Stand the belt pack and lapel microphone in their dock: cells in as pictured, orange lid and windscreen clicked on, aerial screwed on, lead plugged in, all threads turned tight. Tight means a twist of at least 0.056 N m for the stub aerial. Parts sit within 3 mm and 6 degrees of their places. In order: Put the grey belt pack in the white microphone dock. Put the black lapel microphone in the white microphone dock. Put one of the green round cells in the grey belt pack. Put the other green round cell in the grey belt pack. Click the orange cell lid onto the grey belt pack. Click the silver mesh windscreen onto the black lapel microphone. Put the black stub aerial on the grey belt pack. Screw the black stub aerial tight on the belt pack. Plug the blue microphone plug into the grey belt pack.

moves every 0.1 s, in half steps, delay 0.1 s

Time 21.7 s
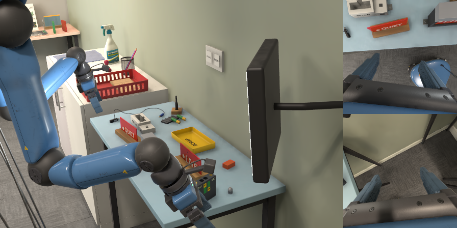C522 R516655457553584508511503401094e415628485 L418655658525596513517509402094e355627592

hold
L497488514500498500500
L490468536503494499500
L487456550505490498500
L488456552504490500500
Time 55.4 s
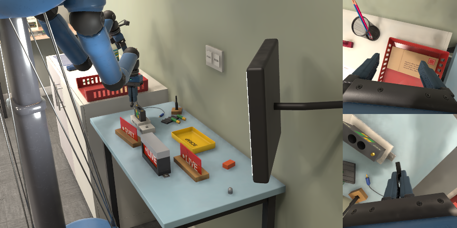C522 R444684744497600496404499528009e433631669 L425643837522590537549522416094e385631752

R542492489522470496500
R541494483522472496500
R540496480522472498500
R540496476523472499500
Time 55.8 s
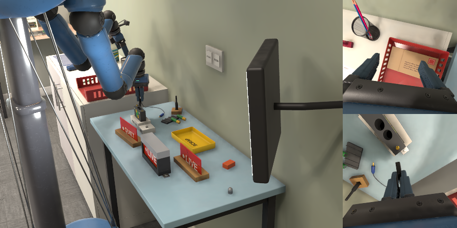C522 R453682742500599512400499506009e435637660 L425643837522590537549522416094e385631752

R538496471525474500500
R534498461526476502500
R531498455528476503500
R526498451528478503500
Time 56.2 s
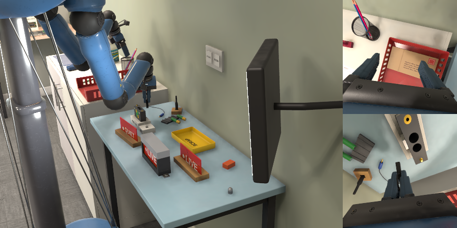C522 R462681735494595530401499486009e437643646 L425643837522590537549522416094e385631752

R526498446528480506500
R523500444530482507500
R517502443530482507500
R508504438531484510500
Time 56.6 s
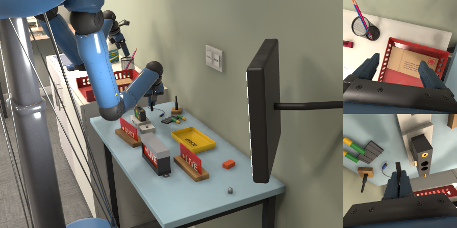C522 R467681721483584551405500469009e433648626 L425643837522590537549522416094e385631752

R502504437532488512500
R497506437532490512500
R492508439532492512500
R483514443534494513500
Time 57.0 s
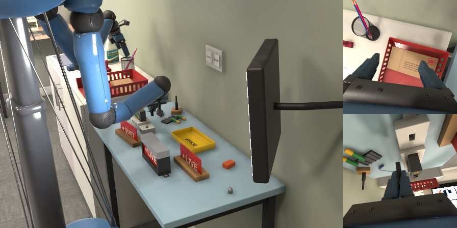C522 R467682709472569566408499462009e427649617 L425643837522590537549522416094e385631752

R475522448532496512500
R476528460525498509500
R480528474517500507500
R489518487509500505500
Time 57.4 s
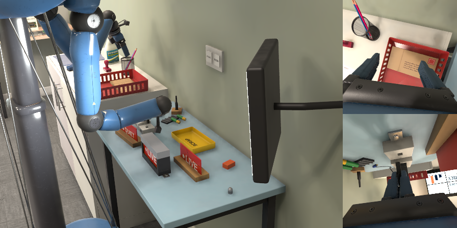C522 R462688699465550579408500460009e416649609 L425643837522590537549522416094e385631752

hold
hold
hold
R501500498
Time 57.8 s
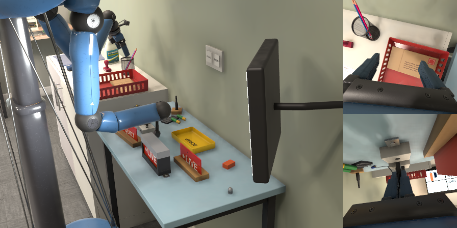C522 R462689698465549580408500460009e416648609 L425643837522590537549522416094e385631752

R501502498
R501506498
R499510497
R501510498
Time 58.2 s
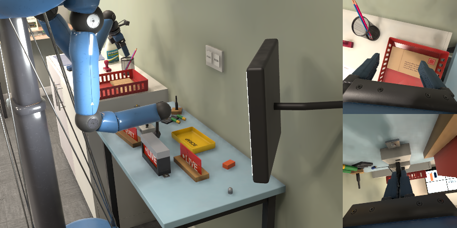C522 R462690698465549580408500460009e416649609 L425643837522590537549522416094e385631752

R500510500
R500508500
R500506500
hold
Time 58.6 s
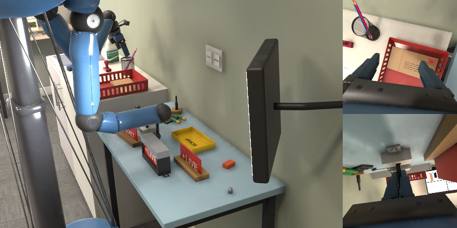C522 R462692698465549580408500460009e416649609 L425643837522590537549522416094e385631752

hold
hold
R500514500
R500526500500500500510
R500518500
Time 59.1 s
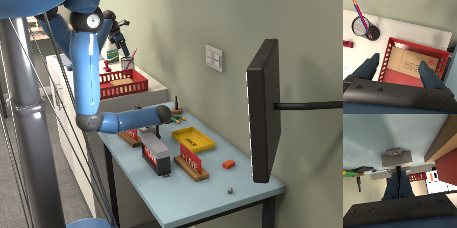C522 R462695698465549580408500460009e417649609 L425643837522590537549522416094e385631752

hold
hold
hold
hold
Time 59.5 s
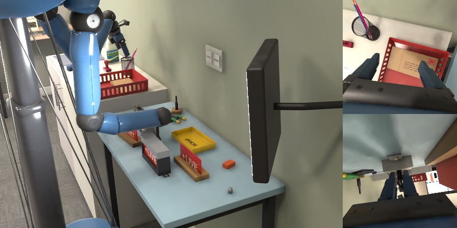C522 R462696698465549580408500460019e417649609 L425643837522590537549522416094e385631752

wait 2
R507482483
R513466466
R516458461
R518460466498498499507
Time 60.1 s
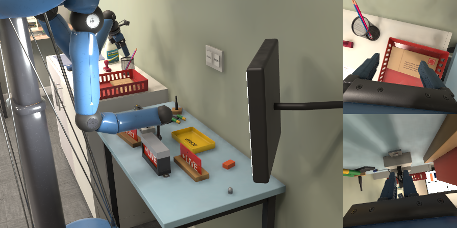C522 R464692694465549580408500460019e415648609 L425643837522590537549522416094e385631752

R525470486489494494500
R534484509481488490500
R539496525477484488500
R540504531475484487500
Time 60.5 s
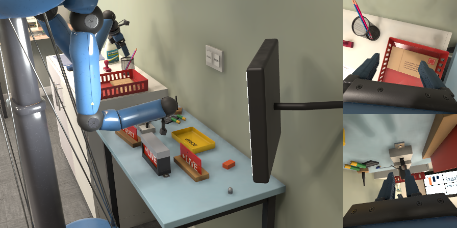C522 R469685691464556574410501456026e419649612 L425643836522590537549522416094e385631752

R539508532474484486500
R539508532474484484500
R539508532475484482500
R540510531475486482500
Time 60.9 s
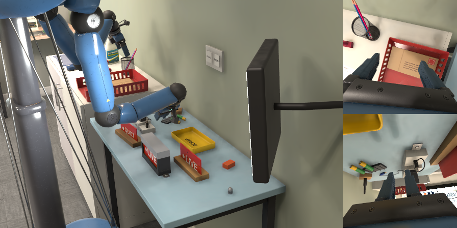C522 R478687698463573557417500445026e433649620 L425643837522590537549522416094e385631752

R542514531475486482500
R542516531478484482500
R542518531478486482500
R540520531478486482500
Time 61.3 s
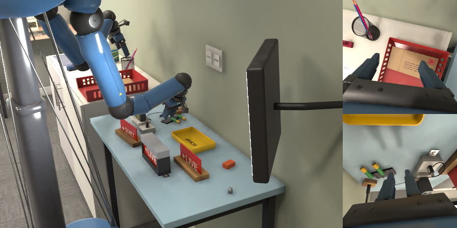C522 R487690705468586539424500435026e445645631 L425643837522590537549522416094e385631752

R540522531479486480500
R540522531480486478500
R540522528482488479500
R536520526484490483500
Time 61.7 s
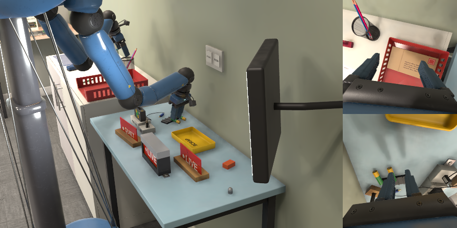C522 R496695712478595521431500427026e453640643 L425643837522590537549522416094e385631752

R521512516490494490500
hold
hold
hold
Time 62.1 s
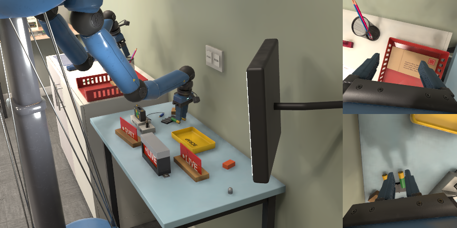C522 R501698716485598512435499424026e456636649 L425643837522590537549522416094e385631752

hold
R500516500
R497530501501500498500
R497530501
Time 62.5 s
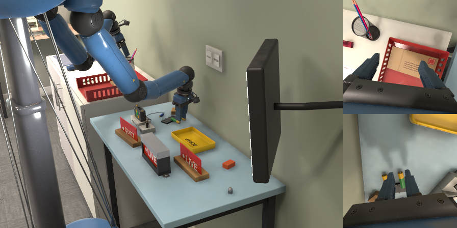C522 R501700716485598512435500424026e456637649 L425643837522590537549522416094e385631752

R498522499
R500510500
hold
R500500500
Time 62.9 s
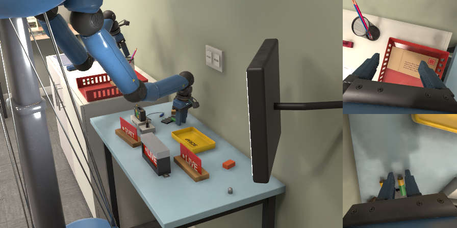C522 R501704716486598513435500424026e456637649 L425643837522590537549522416094e385631752

R498500499500500500474
hold
hold
hold
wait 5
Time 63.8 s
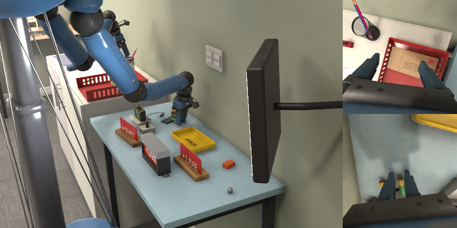C522 R500704716486598513435500424016e456637649 L425643837522590537549522416094e385631752

hold
R500496500
R500484500
R500470500
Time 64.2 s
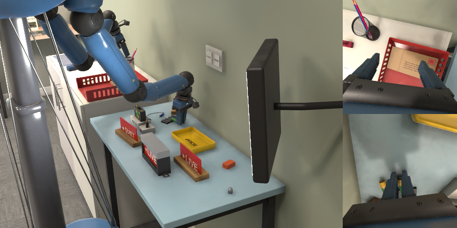C522 R500704716486598513435500424013e456637649 L425643837522590537549522416094e385631752

R500466500
R500468500
R500482500
R500494500
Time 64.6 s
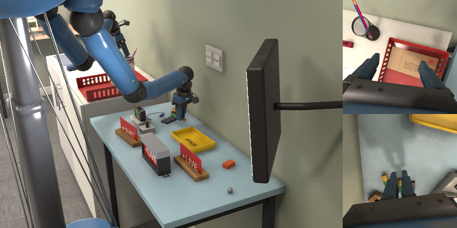C522 R501698716486598513435500424013e456637649 L425643837522590537549522416094e385631752

hold
hold
R491492500501512507500
R483486502501526514500
R481484501502532517500
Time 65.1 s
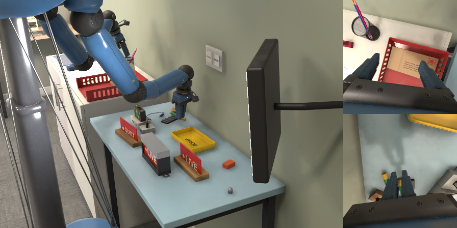C522 R500696716484598513432499427013e456637648 L425643837522590537549522416094e385631752

R481484501501532519500
R480486503501530519500
R480486503501530519500
R478484502500530521500
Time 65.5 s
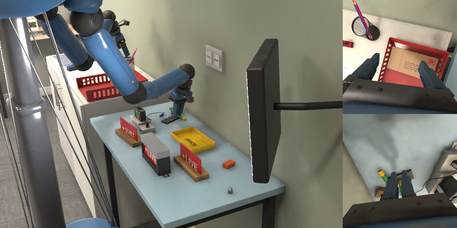C522 R496693716475595519417490445013e455638647 L425643837522590537549522416094e385631752

R480484503499530520500
R480484503499530520500
R481484501499530520500
R481484501498528521500
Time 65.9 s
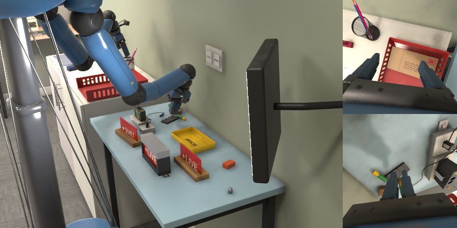C522 R491690717467591526409477465013e455639645 L425643837522590537549522416094e385631752

R480484503497528523500
R480484503495528522500
R479486500495528522500
R481486501495526522500
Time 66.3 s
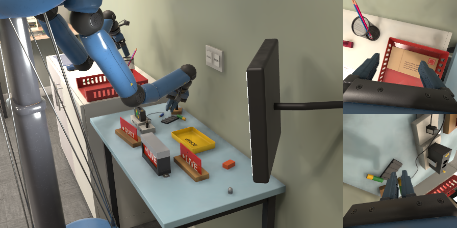C522 R487686718458585532410459489013e454640643 L425643837522590537549522416094e385631752

R481484501494526524500
R480484503494526524500
R480486503494526524500
R481486501491524525500
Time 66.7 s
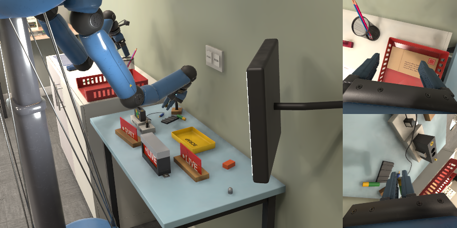C522 R482683718450578538418443509013e453641641 L425643837522590537549522416094e385631752

R481486501491524525500
R481486501491524525500
R481486501490522527500
R481486501490522527500
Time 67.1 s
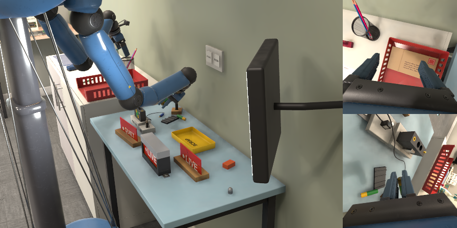C522 R479680718444572542431432525013e453641640 L425643837522590537549522416094e385631752

R481486501490522527500
R481486501490520527500
R483488502489518526500
R490494502492512516500
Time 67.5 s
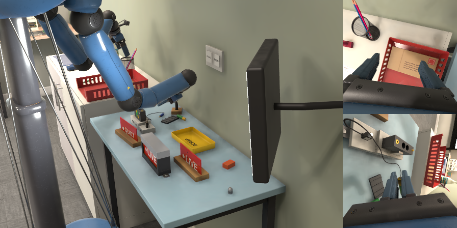C522 R475677719438563546452422541013e452642638 L425643837522590537549522416094e385631752

R496498500
hold
R500498500
hold
hold
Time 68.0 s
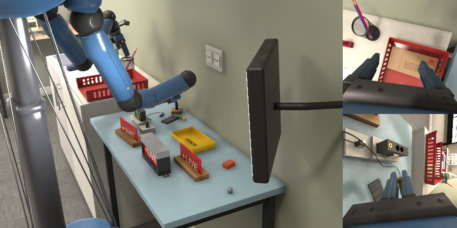C522 R473676719436560547460421546013e451642638 L425643837522590537549522416094e385631752

R493494501496508512500
R484490500490516524500
R481488501487518529500
R481488501487518529500
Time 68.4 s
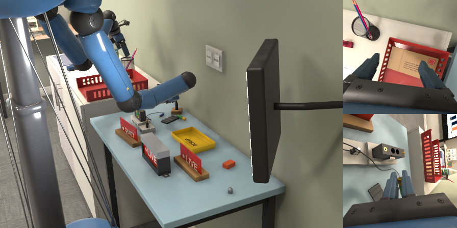C522 R471675719433555549472420553013e451642637 L425643837522590537549522416094e385631752

R481488501487516529500
R481488501487516529500
R481488501487514529500
R482488500487514529500
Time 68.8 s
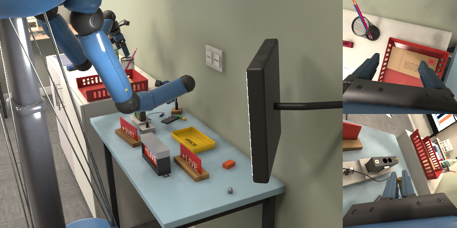C522 R467673720428545553497422563013e449643636 L425643837522590537549522416094e385631752

R484490500484514530500
R483490502484512530500
R481490501484510530500
R481490501484510530500
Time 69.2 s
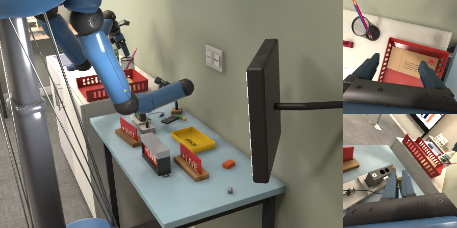C522 R463670720424534555523434572013e448644635 L425643837522590537549522416094e385631752

R481490501484510530500
R482490500484510530500
R482490500484508530500
R484490500483506532500
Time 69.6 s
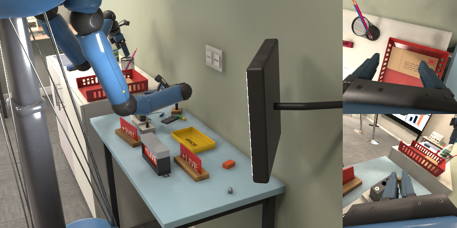C522 R459668720422524557540449576013e446645634 L425643837522590537549522416094e385631752

R484490500483506532500
R483490502483506532500
R481490501484504530500
R482490500484504530500
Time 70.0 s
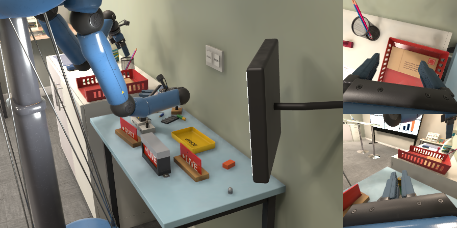C522 R456666721420513558553471580013e445645633 L425643837522590537549522416094e385631752

R484492500481504531500
R484496500481502531500
R487508500488500523500
R491518500492500516500
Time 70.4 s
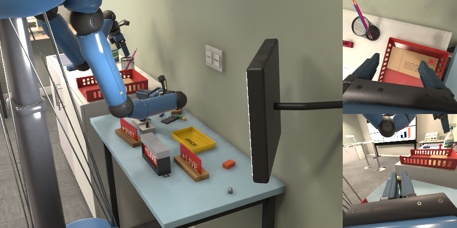C522 R452665721419502559559494581013e443646632 L425643837522590537549522416094e385631752

R496514500
hold
hold
hold
R500504500
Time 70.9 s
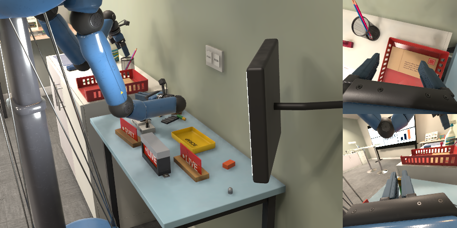C522 R451668721419500559559499581013e444645633 L425643837522590537549522416094e385631752

R502508501
R502508501
R500508500
R500508500
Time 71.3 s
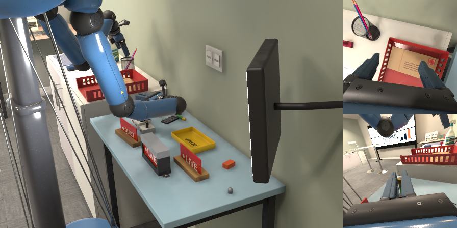C522 R451669721419500559559499581013e444645633 L425643837522590537549522416094e385631752

R500508500
hold
hold
hold
R500510500
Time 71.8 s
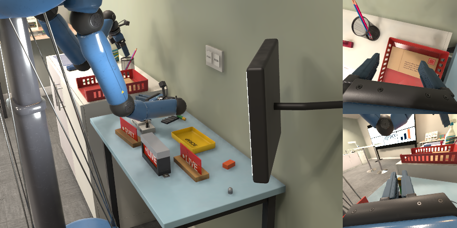C522 R451671721419500559559499581013e445645634 L425643837522590537549522416094e385631752

R498522499
R498526499
R500526500
R500526500
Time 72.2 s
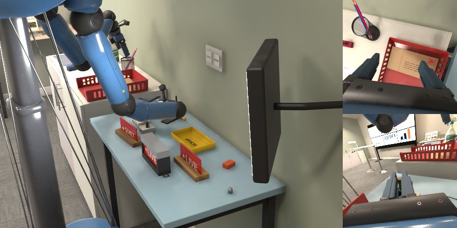C522 R451675721419500559559499581013e446645635 L425643837522590537549522416094e385631752

R500524500500500500510
R500516500500500500507
hold
hold
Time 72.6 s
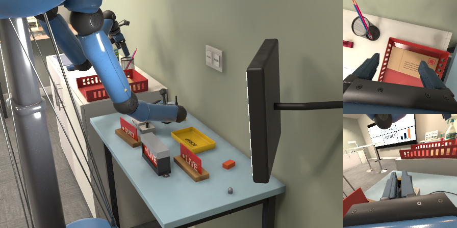C522 R451679721419499559559499581013e448644637 L425643837522590537549522416094e385631752

hold
hold
hold
hold
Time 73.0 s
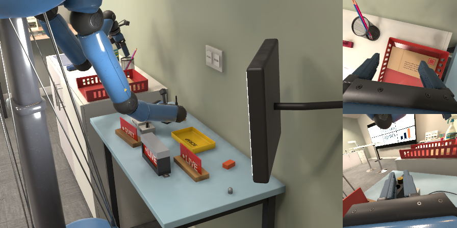C522 R451679721419500559559499581020e448644637 L425643837522590537549522416094e385631752

hold
hold
hold
R516488488
R532476478498500499506
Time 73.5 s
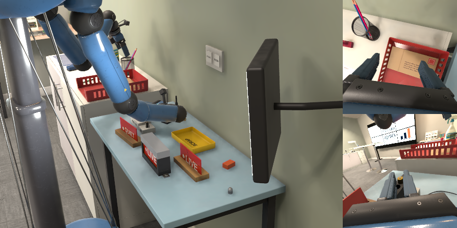C522 R451679721419500559559499581020e448644637 L425643837522590537549522416094e385631752

R540474485491500491500
R537482499484500480500
R534488509479500475500
R529494513479500475500
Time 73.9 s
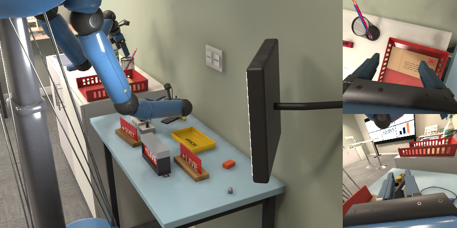C522 R459675718420510559559500581026e449644635 L425643837522590537549522416094e385631752

R527498517480502474500
R528500515478502473500
R531500514478500473500
R531502514478500473500
